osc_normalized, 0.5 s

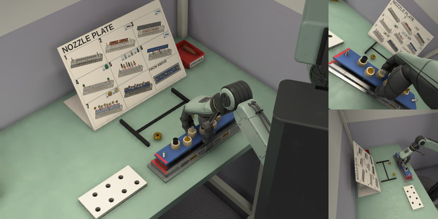R 336 343 67, 0 -1 -100, 53 85 0, 47, tips 20 22 149, 31 88 150, 8 88 150, -13 52 68. Base. Camera -728 100 1235, 68 22 -70, 30 -96 -2

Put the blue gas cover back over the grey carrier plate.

[0.001, 0.002, -0.009, 0.000, 0.000, 0.000, 0.06, -0.026, -0.283, 0.076, 0.013, 0.161, 0.032, 0.004, 0.153, 0.043, 0.000, 0.000, 0.000, 0.000, 0.000, 0.000]
